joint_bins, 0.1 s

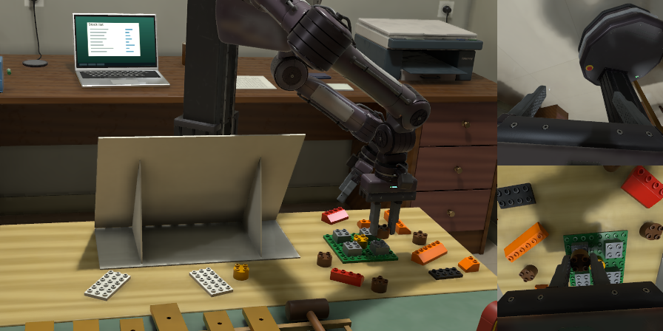R joints 71 45 -109 98 -58 -17 14, 404 -209 803, 0 0 -100, -81 -59 0, 30. L joints -12 -2 29 73 9 -91 -28, 185 350 643, -46 -19 -87, 21 -97 10, 110. Torso joints 812. Base. Camera 642 -1711 1472, -33 88 -34, 93 37 6

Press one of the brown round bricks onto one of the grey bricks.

128 128 128 127 128 128 128 0 128 128 128 128 128 128 128 255 128 128 128 128
